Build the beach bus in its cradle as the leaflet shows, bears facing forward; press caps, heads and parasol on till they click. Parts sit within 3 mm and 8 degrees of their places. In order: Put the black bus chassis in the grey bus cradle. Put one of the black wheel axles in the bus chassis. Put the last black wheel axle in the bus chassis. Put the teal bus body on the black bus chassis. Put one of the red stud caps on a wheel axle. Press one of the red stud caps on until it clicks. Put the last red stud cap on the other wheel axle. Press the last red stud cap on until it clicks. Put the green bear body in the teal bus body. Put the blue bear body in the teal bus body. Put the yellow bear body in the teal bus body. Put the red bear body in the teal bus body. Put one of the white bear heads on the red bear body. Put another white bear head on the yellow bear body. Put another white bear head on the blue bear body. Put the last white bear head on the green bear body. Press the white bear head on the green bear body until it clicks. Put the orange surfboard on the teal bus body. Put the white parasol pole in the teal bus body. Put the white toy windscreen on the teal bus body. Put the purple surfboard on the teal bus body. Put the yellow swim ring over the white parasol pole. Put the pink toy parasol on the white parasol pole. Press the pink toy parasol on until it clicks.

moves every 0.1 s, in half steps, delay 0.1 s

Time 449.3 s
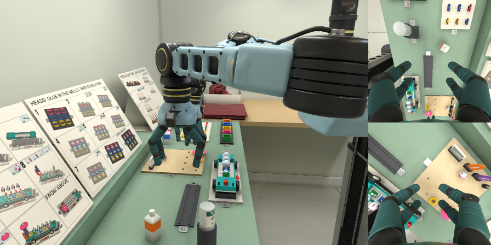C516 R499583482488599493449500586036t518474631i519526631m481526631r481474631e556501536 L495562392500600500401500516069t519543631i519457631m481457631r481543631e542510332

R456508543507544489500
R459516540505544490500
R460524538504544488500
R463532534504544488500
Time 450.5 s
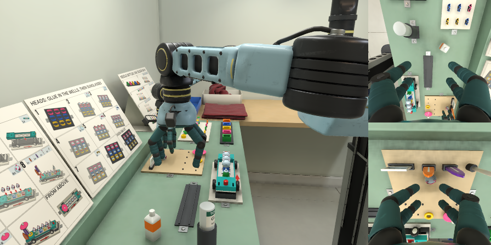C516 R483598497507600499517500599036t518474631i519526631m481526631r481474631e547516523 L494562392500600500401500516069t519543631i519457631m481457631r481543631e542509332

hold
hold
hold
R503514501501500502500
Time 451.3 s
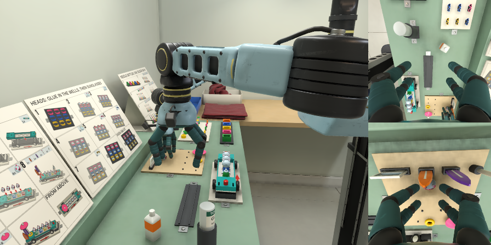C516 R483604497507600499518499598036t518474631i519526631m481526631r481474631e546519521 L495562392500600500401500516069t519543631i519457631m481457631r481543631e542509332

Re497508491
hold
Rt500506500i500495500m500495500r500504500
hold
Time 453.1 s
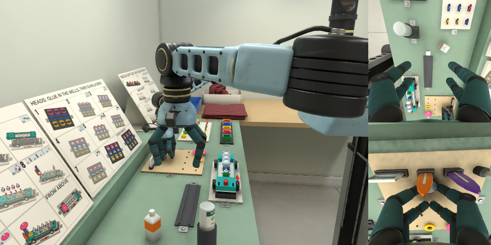C516 R482605497507600499518500598021t518482631i519520631m481507627r481491627e546520520 L495562392500600500401500516069t519543631i519457631m481457631r481543631e542509332

R506482500498496501500i500487496r500499501
R513476500498490501500t500507498i500489497m500502501r500498501
R521474499498480501500t500506498i500491497m500504501r500496501
R531480497500474500500t500505498i500492497m500505501r500495501
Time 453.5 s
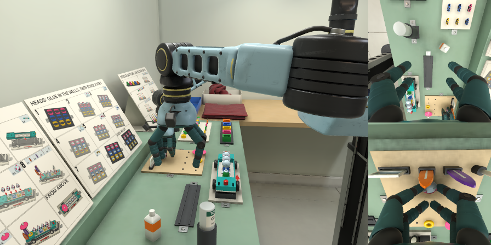C516 R484602497506600499513500599022t518482631i519520631m481509628r481490628e547517523 L495562392500600500401500516069t519543631i519457631m481457631r481543631e542509332

R539488497500468500500t500504499i500493498m500505501r500495501
R540496498500470500500i500492498m500502501r500497501
R533502499499474498500t500507498i500487496m500496499r500503499
R525504498499482498500t500509497i500485495m500494498r500506498
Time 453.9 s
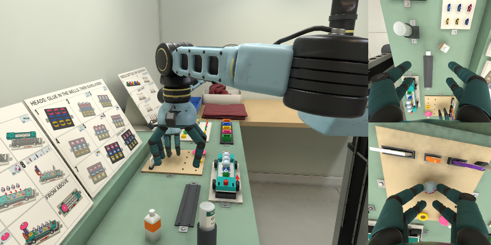C516 R490601496506600500495500600022t518482631i519520631m481511629r481487629e549514528 L495562392500600500401500516069t519543631i519457631m481457631r481543631e542509332

hold
Ri500487496m500498499r500502499
Rt500507497i500488496m500501500r500499500
Rt500507498i500489497m500502501r500498501
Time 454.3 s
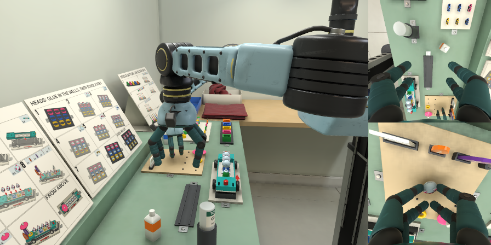C516 R491602496507600500492500600021t518482631i519520631m481508627r481490627e549514528 L495562392500600500401500516069t519543631i519457631m481457631r481543631e542509332

Rt500506498i500490497m500503501r500497501
R503500501t500508498i500487496m500499500r500501500
R503504501m500499500r500501500
R503508503
R501510504t500507498i500488496
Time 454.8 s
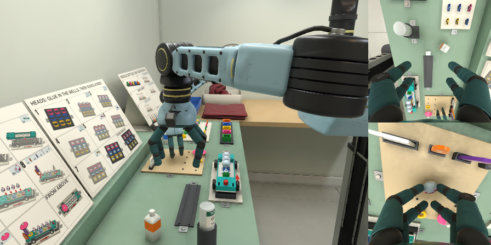C516 R491602496507600500492500600021t518482631i519520631m481509628r481490628e549514528 L495562392500600500401500516069t519543631i519457631m481457631r481543631e542509332

R501510504t500506498i500489496m500502500r500498500
R503510501t500505498i500491497m500503501r500497501
R503508501m500504501r500496501
R503508501m500502500r500498500
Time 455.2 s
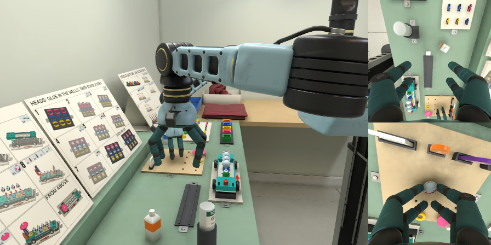C516 R491604497507600500492500600022t518482631i519520631m481511628r481488628e549515528 L495562392500600500401500516069t519543631i519457631m481457631r481543631e542509332

R503508501t500508498i500488496m500498499r500502499
Rt500509497i500486495m500495498r500505498
hold
hold
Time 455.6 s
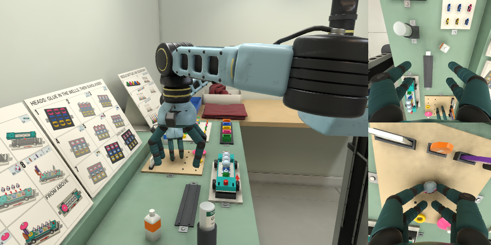C516 R491605497507600500492500600021t518482631i519520631m481509627r481490627e549516528 L495562392500600500401500516069t519543631i519457631m481457631r481543631e542509332

Rr500501500
hold
Rt500508498m500501501r500499501
Rt500504499i500493498
Rt500500499i500501500m500500499r500500499
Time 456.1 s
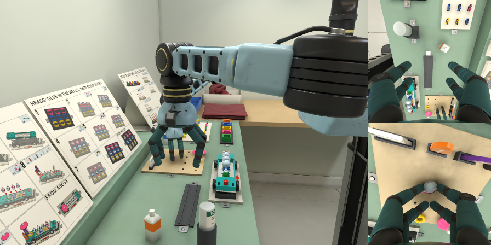C516 R491605497507600500492500600021t518482631i519520631m481508627r481491627e549516528 L495562392500600500401500516069t519543631i519457631m481457631r481543631e542509332

Rt500498500i500502500m500502500r500498500
Rt500496500i500504500m500504500r500496500
Rt500493500i500507500m500511502r500490502
Rt500494500i500505500m500513503r500488503
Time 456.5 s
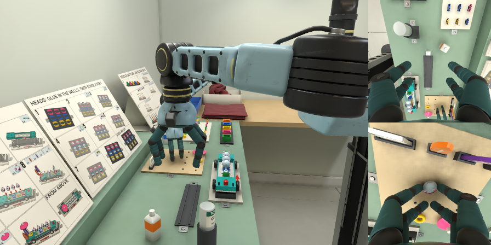C516 R491605497507600500492500600028t518479631i519523631m481510627r481488628e549516528 L495562392500600500401500516069t519543631i519457631m481457631r481543631e542509332

Ri500502500m500512503r500489503
Rm500508502r500492502
Rm500505501
Rm500503501
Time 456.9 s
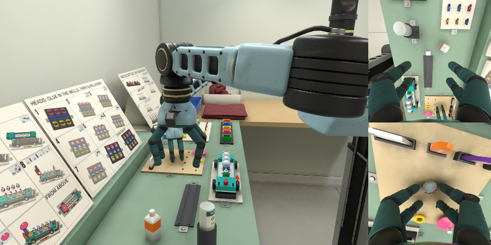C516 R491605497507600500492500600036t518474631i519526631m481524631r481475631e549516528 L495562392500600500401500516069t519543631i519457631m481457631r481543631e542509332

hold
Rr500499500
Rm500501500
hold
R502496499
R502480499
R500462500501500502500
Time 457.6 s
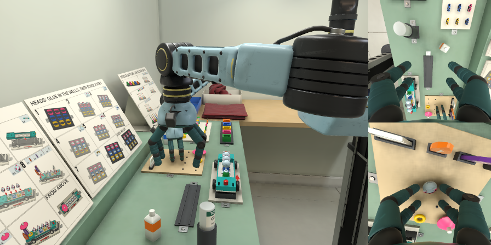C516 R491605496507600500492500600036t518474631i519526631m481526631r481474631e549516528 L495562392500600500401500516069t519543631i519457631m481457631r481543631e542509332

R498456501500500513500
R496464501500500523500
R494472502498500535500
R490476501496498542500
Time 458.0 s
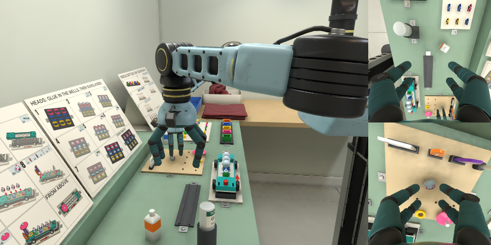C516 R490598497496600501492499600036t518474631i519526631m481526631r481474631e552510532 L495562392500600500401500516069t519543631i519457631m481457631r481543631e542509332

R487482500495498546500e531486544
R482486498495498546500e530500542
R482494498495500544500e527516539
R482498498496500542500e522516531
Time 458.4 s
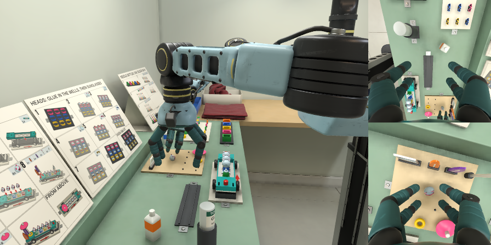C516 R486596497470595498492499600036t518474631i519526631m481526631r481474631e557508539 L495562392500600500401500516069t519543631i519457631m481457631r481543631e542509332

R487502498496500536500
R489504498497498527500
hold
hold
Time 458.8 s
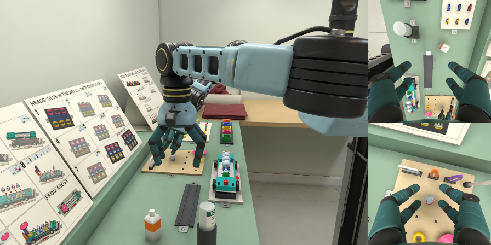C516 R483596496454589496491500600036t518474631i519526631m481526631r481474631e559510542 L495562392500600500401500516069t519543631i519457631m481457631r481543631e542510332

R502500499499500503500
hold
R503500501
hold
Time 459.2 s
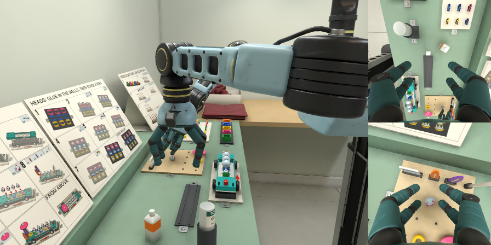C516 R483597496453588496491500600036t518474631i519526631m481526631r481474631e559511543 L495562392500600500401500516069t519543631i519457631m481457631r481543631e542510332

R503508501
R503520501
R503532501501502502500
R502538499
R502532499
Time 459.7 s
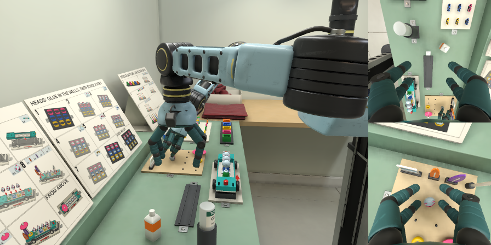C516 R483600496453588496492500600036t518474631i519526631m481526631r481474631e558513542 L495562392500600500401500516069t519543631i519457631m481457631r481543631e542510332

R502520499500500500500
R503508501
hold
Rt500505500i500495500m500495500r500504500
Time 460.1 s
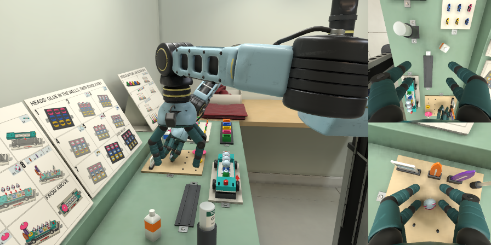C516 R483604496453588496492500600036t518474631i519526631m481526631r481474631e558515541 L495562392500600500401500516069t519543631i519457631m481457631r481543631e542510332

hold
Ri500495500m500495500r500504500
Rt500504500i500495500m500495500r500504500
Rt500504500i500495500m500496500r500504500
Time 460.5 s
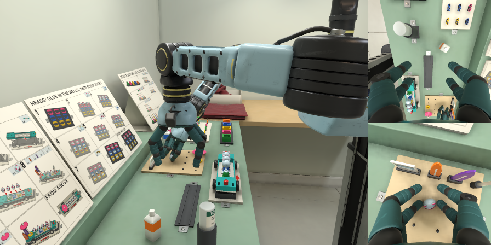C516 R483604496453588496492500600025t518479631i519521631m481521631r481479631e558515542 L495562392500600500401500516069t519543631i519457631m481457631r481543631e542510332

Rt500499500i500499500m500499500r500501500
Rt500502499i500495498m500495498r500505498
Rt500505498i500491496m500490496r500510497
Rt500507498i500489496m500487496r500512496
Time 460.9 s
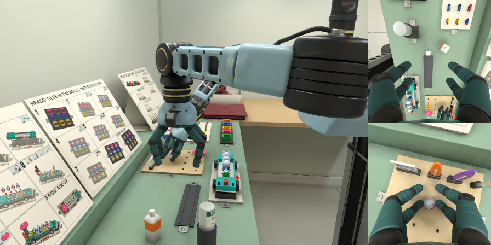C516 R483604496453588496492500600019t518481630i519517630m481519631r481480631e558515542 L495562392500600500401500516069t519543631i519457631m481457631r481543631e542510332

Rm500488496r500512496
hold
hold
hold
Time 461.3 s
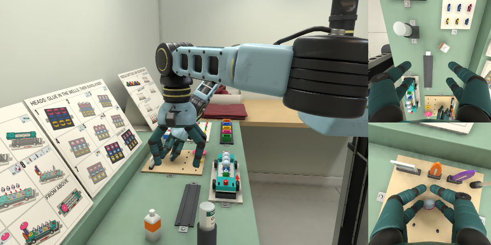C516 R483604496453588496492500600004t518487629i519507627m481518630r481480630e558515542 L495562392500600500401500516069t519543631i519457631m481457631r481543631e542510332

hold
R506484498500496500500
R508466493500492500500
R515444482500484500500
R523430470500476500500
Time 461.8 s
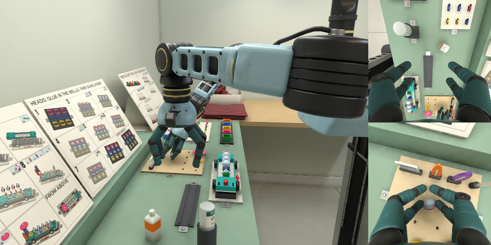C516 R484599495453588495488500599004t518487629i519507627m481518630r481480630e559512543 L495562392500600500401500516069t519543631i519457631m481457631r481543631e542510332

R534420454500466500500e517456511
R543420442500460500500e519454510
R553434428500454500500e512462504
R560456417499454498500e503474497
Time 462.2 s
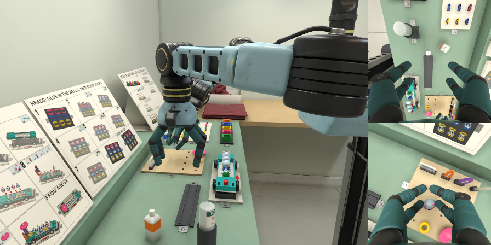C516 R492586484456588484464499593004t518487629i519507627m481518630r481480630e562505545 L495562392500600500401500516069t519543631i519457631m481457631r481543631e542509332

R566476406499452498500e495484491
R572490398499452498500e485490482
R575496395497454499500e478496474
R577498394497454499500e474496469
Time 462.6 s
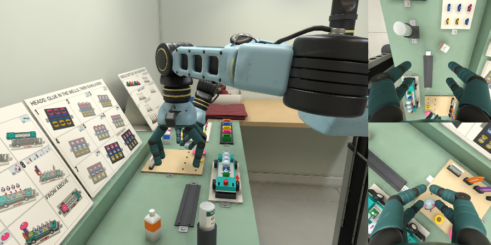C516 R502584469461588474443499582004t518487629i519507627m481518630r481480630e561503542 L495562392500600500401500516069t519543631i519457631m481457631r481543631e542509332

R577500394498454501500
R577500394500452500500
R577500394500452500500
R574500397499454498500
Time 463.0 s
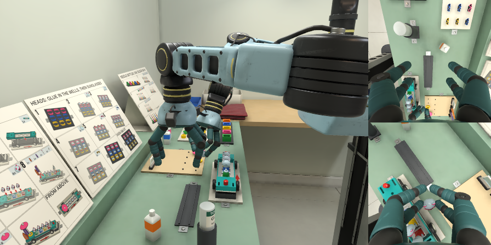C516 R514584451469588464423499564004t518487629i519507627m481518630r481480630e555502535 L495562392500600500401500516069t519543631i519457631m481457631r481543631e542509332

R566502411497458499500
R556506425497462499500
R543512442498470501500e478508463
R534518458500478500500e482508466
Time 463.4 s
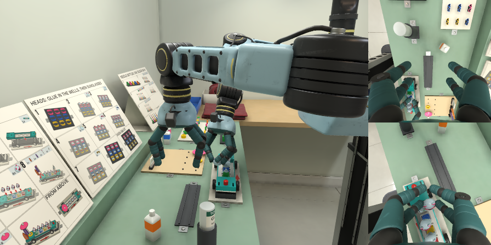C516 R525585436479588458410500544004t518487629i519507627m481518630r481480630e550503528 L495562392500600500401500516069t519543631i519457631m481457631r481543631e542509332

R521516475e487506477
hold
R506502498497498499500
hold
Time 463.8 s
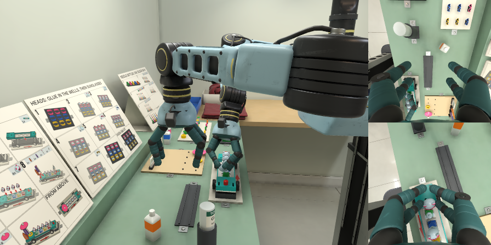C516 R526587434481588457408500540004t518487629i519507627m481518630r481480630e549504525 L495562392500600500401500516069t519543631i519457631m481457631r481543631e542509332

R503498501
hold
R504498505
R510498522503500501500m500488496r500512496
R517498536
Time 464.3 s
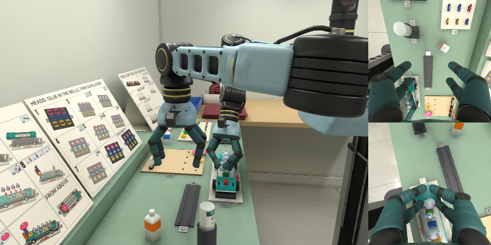C516 R527587434482588457408501540004t518487629i519507627m481518630r481480630e549504526 L495562392500600500401500516069t519543631i519457631m481457631r481543631e542509332

R520500544503502501500
R520502539
R514508527
R507510514
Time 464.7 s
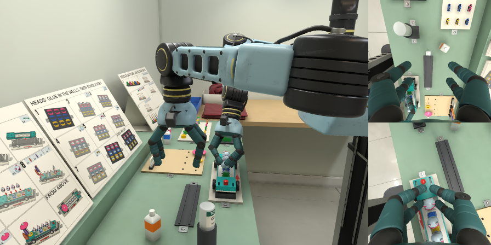C516 R530587441481589458409499541004t518487629i519507627m481518630r481480630e552503531 L495562392500600500401500516069t519543631i519457631m481457631r481543631e542509332

R504512505
R503510501
R502510499
R502508499
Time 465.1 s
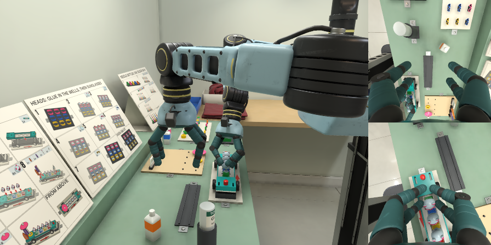C516 R530589441481589458409500541004t518487629i519507627m481518630r481480630e552505531 L495562392500600500401500516069t519543631i519457631m481457631r481543631e542509332

R503506501
hold
hold
hold
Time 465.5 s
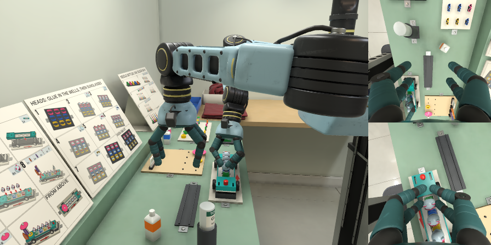C516 R530589441481589458409499541004t518487629i519507627m481518630r481480630e552505531 L495562392500600500401500516069t519543631i519457631m481457631r481543631e542509332

hold
hold
R502504499
R502508499
R502510499
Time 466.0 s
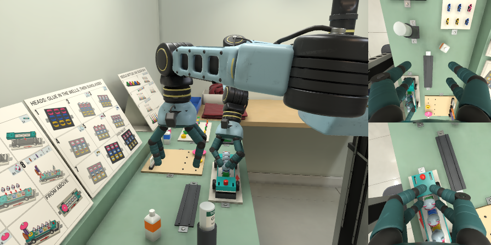C516 R530590441481589458409499541004t518487629i519507627m481518630r481481630e552505531 L495562392500600500401500516069t519543631i519457631m481457631r481543631e542509332

R500512500
R500514500
R501516502
Rt500501500i500499500m500487496r500513496
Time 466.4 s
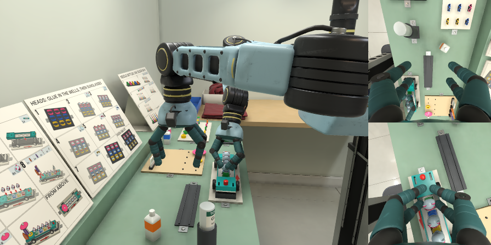C516 R530591441481589458409499541004t518487629i519507627m481518630r481480630e551506531 L495562392500600500401500516069t519543631i519457631m481457631r481543631e542509332

Rt500501499i500498499m500487495
Rt500501499r500514495
Rr500514496
Rt500501500m500487496
